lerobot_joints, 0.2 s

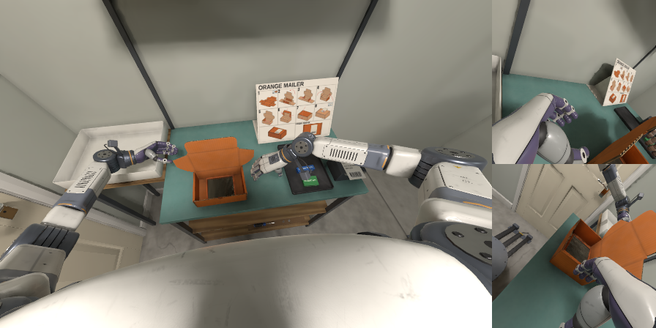R joints 51 54 -81 106 88 -44 -50, 436 -150 950, 7 0 -100, 2 100 0, 94, tips 15 -10 123, 21 100 125, 4 100 125, -12 100 122, -28 99 104. L joints 32 41 -36 57 126 -62 -16, 579 244 990, -26 -89 -38, -96 25 9, 50, tips 15 -14 124, 21 -79 126, 4 -80 125, -12 -80 122, -28 -82 109. Torso joints 871. Base. Head -9 57. Camera 119 -11 1568, 53 -8 -84, -15 -99 0
{"right_j1.pos": 51.4, "right_j2.pos": 54.4, "right_j3.pos": -81.1, "right_j4.pos": 105.8, "right_j5.pos": 87.9, "right_j6.pos": -44.2, "right_j7.pos": -50.4, "right_grip.pos": 98, "right_thumb_x.pos": 14.7, "right_thumb_y.pos": -9.8, "right_thumb_z.pos": 123.5, "right_index_x.pos": 21.3, "right_index_y.pos": 99.5, "right_index_z.pos": 125.0, "right_middle_x.pos": 3.8, "right_middle_y.pos": 99.7, "right_middle_z.pos": 125.1, "right_ring_x.pos": -12.3, "right_ring_y.pos": 100.3, "right_ring_z.pos": 121.6, "right_little_x.pos": -28.2, "right_little_y.pos": 99.3, "right_little_z.pos": 104.5, "left_j1.pos": 31.7, "left_j2.pos": 40.8, "left_j3.pos": -35.6, "left_j4.pos": 57.3, "left_j5.pos": 125.9, "left_j6.pos": -62.2, "left_j7.pos": -16.1, "left_grip.pos": 52, "left_thumb_x.pos": 15.0, "left_thumb_y.pos": -14.3, "left_thumb_z.pos": 124.4, "left_index_x.pos": 20.9, "left_index_y.pos": -79.1, "left_index_z.pos": 125.6, "left_middle_x.pos": 3.9, "left_middle_y.pos": -79.8, "left_middle_z.pos": 125.5, "left_ring_x.pos": -12.1, "left_ring_y.pos": -80.1, "left_ring_z.pos": 121.8, "left_little_x.pos": -27.6, "left_little_y.pos": -81.6, "left_little_z.pos": 109.1, "t1.pos": 870.7, "forward.pos": 0.0, "left.pos": 0.0, "turn_left.pos": 0.0, "pan.pos": -8.6, "tilt.pos": 57.3}

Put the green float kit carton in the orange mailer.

{"right_j1.pos": 49.0, "right_j2.pos": 61.0, "right_j3.pos": -78.8, "right_j4.pos": 103.9, "right_j5.pos": 96.4, "right_j6.pos": -45.4, "right_j7.pos": -61.3, "right_grip.pos": 97, "right_thumb_x.pos": 14.7, "right_thumb_y.pos": -8.3, "right_thumb_z.pos": 123.9, "right_index_x.pos": 21.3, "right_index_y.pos": 98.5, "right_index_z.pos": 125.5, "right_middle_x.pos": 3.8, "right_middle_y.pos": 98.3, "right_middle_z.pos": 125.2, "right_ring_x.pos": -12.3, "right_ring_y.pos": 100.1, "right_ring_z.pos": 121.5, "right_little_x.pos": -28.2, "right_little_y.pos": 101.8, "right_little_z.pos": 103.4, "left_j1.pos": 31.8, "left_j2.pos": 40.8, "left_j3.pos": -35.7, "left_j4.pos": 57.3, "left_j5.pos": 125.9, "left_j6.pos": -62.3, "left_j7.pos": -16.2, "left_grip.pos": 52, "left_thumb_x.pos": 15.1, "left_thumb_y.pos": -13.9, "left_thumb_z.pos": 124.5, "left_index_x.pos": 20.9, "left_index_y.pos": -78.9, "left_index_z.pos": 125.7, "left_middle_x.pos": 3.8, "left_middle_y.pos": -79.1, "left_middle_z.pos": 125.5, "left_ring_x.pos": -12.1, "left_ring_y.pos": -79.9, "left_ring_z.pos": 121.7, "left_little_x.pos": -27.5, "left_little_y.pos": -81.7, "left_little_z.pos": 109.0, "t1.pos": 870.7, "forward.pos": 0.0, "left.pos": -0.1, "turn_left.pos": 0.0, "pan.pos": -8.6, "tilt.pos": 57.3}
